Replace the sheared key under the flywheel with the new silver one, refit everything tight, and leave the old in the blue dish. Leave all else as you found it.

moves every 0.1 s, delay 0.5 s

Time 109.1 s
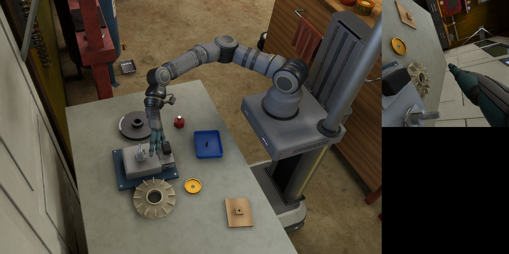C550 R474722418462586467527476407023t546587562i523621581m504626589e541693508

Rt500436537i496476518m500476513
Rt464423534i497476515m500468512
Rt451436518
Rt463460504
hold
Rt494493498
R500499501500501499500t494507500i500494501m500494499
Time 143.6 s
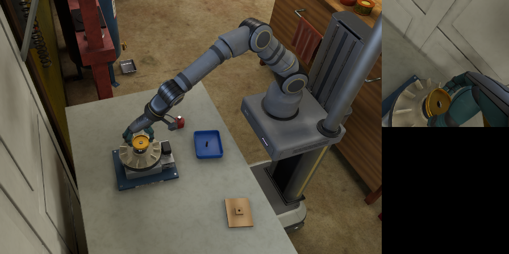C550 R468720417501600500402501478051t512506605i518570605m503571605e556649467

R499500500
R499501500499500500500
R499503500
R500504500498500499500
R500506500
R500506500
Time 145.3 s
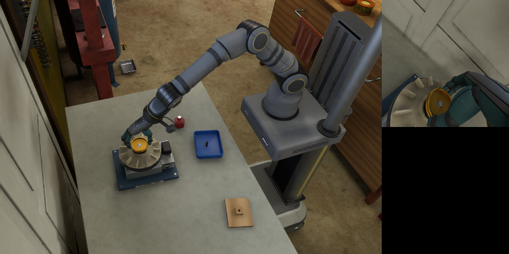C550 R468724417501600498402500478051t512506605i518570605m503571605e554650467

R500505501t500499500i500501500m500501500
R500502500t500499500
Rt500499500i500502500m500502500
Rt500498500i500503500m500503500
Rt500495500i500507500m500506500
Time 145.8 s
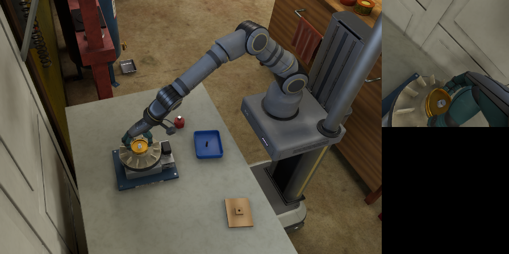C550 R468727417501600498402500478051t512506605i518570605m503571605e554651466

hold
Rt501497500
hold
hold
R500496501
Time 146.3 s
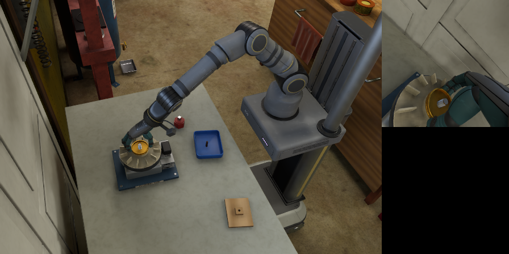C550 R468728417501600498402500478058t512503605i518573605m503574605e553651466

R500493501m501501500
R499488501
R500485501
R501484502e503495506
R503486505500501500500t500503500i500498500m500497500e505493507
R508492514500503500500t500505500i500495500m500495500e510489508
R515498524500505500500m500495500e517484509
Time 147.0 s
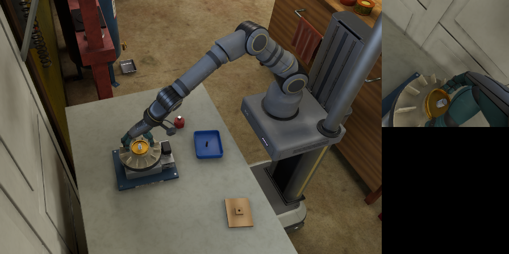C550 R468727417501600498402500478066t513499605i518579605m503578605e554651466

R523503536500507500500t500505500i500495500m500495500
R528506545501508500500t500502500i500499500m500499500
R532512551501509500500t500508500i500495500m500497500
R533516553501510500500t500501500i500499500m500499500
R533522552501510499500t500507500i500495500m500497500
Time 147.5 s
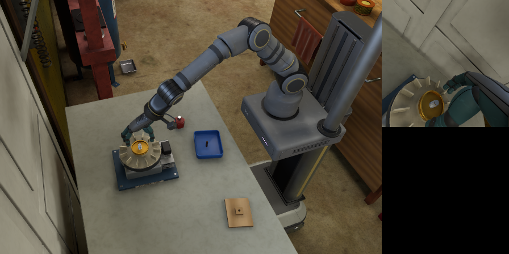C550 R469721419501600498402500480062t513502605i518577605m504576605e556648468

R532524551501510499500t500498500i500501500m499500500
R532527550501510499500
R531528549501510500500m500501500
R528527544501509500500
R524523538501508500500
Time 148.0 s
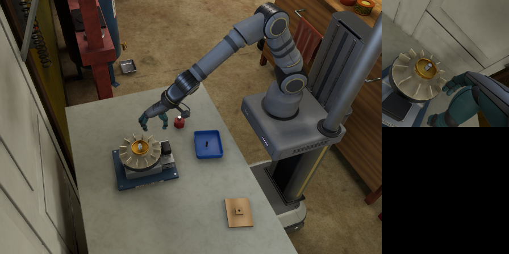C550 R481725438500600499400500492050t513509605i518571605m504572605e568639473

R517517528500506500500
R511511518
R506506510500502499500
R502503504
hold
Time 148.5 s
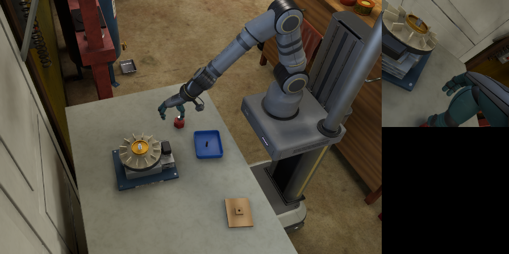C550 R495736460500600500400500507052t513507605i518571605m503571605e577635472

hold
hold
hold
hold
hold
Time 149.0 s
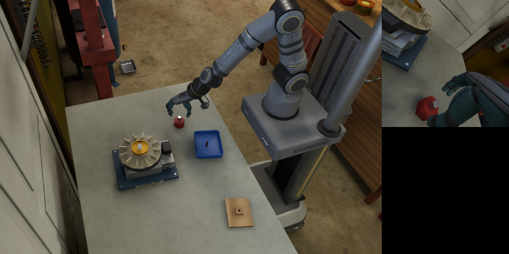C550 R500741468500600500401500513052t513507605i518571605m504571605e578635472

R499500499
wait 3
R500503500
R500507500500499500500
R500514500
R499519500500499501500
R499522500
R499520499t500503500i500498500m500497500
